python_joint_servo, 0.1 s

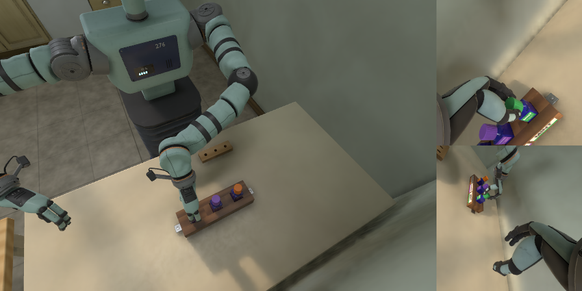R joints 1 92 5 112 112 -43 -22, 466 -391 207, 38 -4 -92, 66 71 24, 45, tips 13 10 105, 21 67 105, 5 68 105. L joints 90 15 -80 70 75 -86 105, 563 -86 103, 0 0 -100, -100 2 0, 19, tips 13 -24 104, 20 -55 106, 5 -56 105. Torso joints 284. Base. Camera 750 -101 724, -48 26 -83, 46 89 1
right.servo_j([0.009, 1.597, 0.094, 1.959, 1.954, -0.754, -0.382])
right.gripper.move(0.045)
right.move_thumb(0.013, 0.010, 0.105)
right.move_index(0.021, 0.067, 0.105)
right.move_middle(0.005, 0.068, 0.105)
left.servo_j([1.563, 0.255, -1.389, 1.226, 1.306, -1.507, 1.841])
left.gripper.move(0.019)
left.move_thumb(0.013, -0.024, 0.104)
left.move_index(0.020, -0.055, 0.106)
left.move_middle(0.005, -0.056, 0.105)
torso.move(0.284)
base.move(0.000, 0.000, 0.000)

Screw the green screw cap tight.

right.servo_j([0.010, 1.598, 0.093, 1.960, 1.953, -0.754, -0.380])
right.move_thumb(0.012, 0.011, 0.105)
right.move_index(0.020, 0.067, 0.106)
left.servo_j([1.495, 0.365, -1.331, 1.291, 1.295, -1.181, 1.205])
left.gripper.move(0.004)
left.move_thumb(0.015, -0.039, 0.100)
left.move_index(0.019, -0.044, 0.103)
left.move_middle(0.005, -0.048, 0.102)
